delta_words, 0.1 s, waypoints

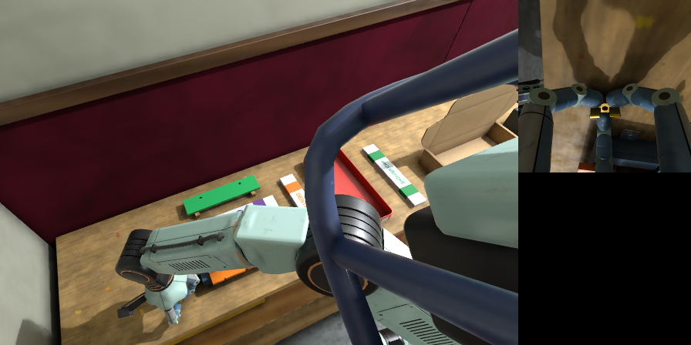R -214 780 249, 2 100 1, -15 -1 99, 9, tips 0 -11 132, 10 6 132, -14 7 132. Base. Camera 783, -2 77 63, 100 3 0

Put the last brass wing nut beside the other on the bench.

R down 3 tipaway 0 close 9t500502499i494498496m505498497 B500500500
